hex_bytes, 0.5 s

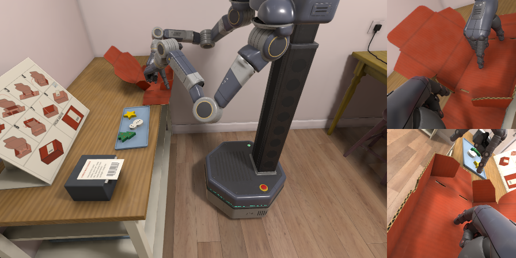R -215 537 1151, -1 100 -1, -16 -1 -99, 72, tips 15 -13 122, 15 104 124, 6 44 75, -10 40 66, -21 39 60. L -180 472 940, 5 99 10, 82 2 -57, 71, tips 16 12 123, 16 -103 125, 6 -43 75, -10 -40 66, -21 -39 60. Base. Camera 1310, -1 63 78, 100 2 0

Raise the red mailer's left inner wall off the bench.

8018047FE80080080068B8008008008137FF7FF80080080080080080080080080073DB35805886BCE5FC45E800800800800800800800800800800800800800800800800800800
